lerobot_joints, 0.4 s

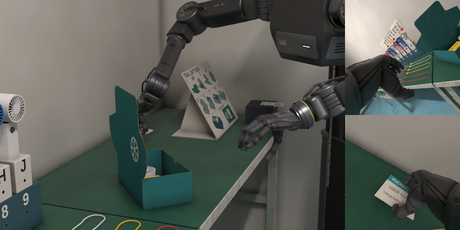R joints 76 62 -122 93 37 -63 128, 462 -447 849, 0 0 -100, 42 -91 0, 39, tips 13 4 98, 13 75 98, 6 37 54, -8 36 48, -18 35 43. L joints 7 89 -49 130 -32 -33 108, 432 298 991, 46 -10 -88, -86 19 -47, 58, tips 13 -4 104, 18 -74 105, 3 -74 105, -11 -75 102, -23 -73 92. Torso joints 828. Base. Camera 1061 1322 1369, -37 -90 -24, -92 39 -1
{"right_j1.pos": 75.9, "right_j2.pos": 61.7, "right_j3.pos": -122.3, "right_j4.pos": 92.7, "right_j5.pos": 36.8, "right_j6.pos": -62.6, "right_j7.pos": 128.1, "right_grip.pos": 48, "right_thumb_x.pos": 13.0, "right_thumb_y.pos": 4.4, "right_thumb_z.pos": 97.6, "right_index_x.pos": 12.5, "right_index_y.pos": 74.7, "right_index_z.pos": 98.0, "right_middle_x.pos": 5.6, "right_middle_y.pos": 36.6, "right_middle_z.pos": 54.2, "right_ring_x.pos": -8.0, "right_ring_y.pos": 35.6, "right_ring_z.pos": 48.1, "right_little_x.pos": -18.4, "right_little_y.pos": 35.4, "right_little_z.pos": 43.3, "left_j1.pos": 6.6, "left_j2.pos": 88.6, "left_j3.pos": -49.3, "left_j4.pos": 130.2, "left_j5.pos": -31.6, "left_j6.pos": -33.5, "left_j7.pos": 107.6, "left_grip.pos": 72, "left_thumb_x.pos": 12.8, "left_thumb_y.pos": -3.7, "left_thumb_z.pos": 104.4, "left_index_x.pos": 17.8, "left_index_y.pos": -74.1, "left_index_z.pos": 105.4, "left_middle_x.pos": 3.1, "left_middle_y.pos": -74.0, "left_middle_z.pos": 104.9, "left_ring_x.pos": -10.6, "left_ring_y.pos": -74.8, "left_ring_z.pos": 102.2, "left_little_x.pos": -22.6, "left_little_y.pos": -73.1, "left_little_z.pos": 92.2, "t1.pos": 828.4, "forward.pos": 0.0, "left.pos": 0.0, "turn_left.pos": 0.0}

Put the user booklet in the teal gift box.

{"right_j1.pos": 79.5, "right_j2.pos": 58.0, "right_j3.pos": -121.9, "right_j4.pos": 109.0, "right_j5.pos": 31.0, "right_j6.pos": -71.7, "right_j7.pos": 125.8, "right_grip.pos": 29, "right_thumb_x.pos": 13.0, "right_thumb_y.pos": 14.4, "right_thumb_z.pos": 96.6, "right_index_x.pos": 13.6, "right_index_y.pos": 64.7, "right_index_z.pos": 97.0, "right_middle_x.pos": 5.6, "right_middle_y.pos": 37.7, "right_middle_z.pos": 52.7, "right_ring_x.pos": -8.1, "right_ring_y.pos": 35.9, "right_ring_z.pos": 47.1, "right_little_x.pos": -18.2, "right_little_y.pos": 35.4, "right_little_z.pos": 42.9, "left_j1.pos": 6.6, "left_j2.pos": 88.6, "left_j3.pos": -49.3, "left_j4.pos": 130.2, "left_j5.pos": -31.5, "left_j6.pos": -33.4, "left_j7.pos": 107.5, "left_grip.pos": 72, "left_thumb_x.pos": 12.9, "left_thumb_y.pos": -3.8, "left_thumb_z.pos": 104.4, "left_index_x.pos": 17.7, "left_index_y.pos": -74.2, "left_index_z.pos": 105.4, "left_middle_x.pos": 3.1, "left_middle_y.pos": -74.2, "left_middle_z.pos": 104.9, "left_ring_x.pos": -10.6, "left_ring_y.pos": -74.9, "left_ring_z.pos": 102.2, "left_little_x.pos": -22.9, "left_little_y.pos": -75.3, "left_little_z.pos": 91.6, "t1.pos": 828.5, "forward.pos": -0.1, "left.pos": 0.0, "turn_left.pos": 0.0}
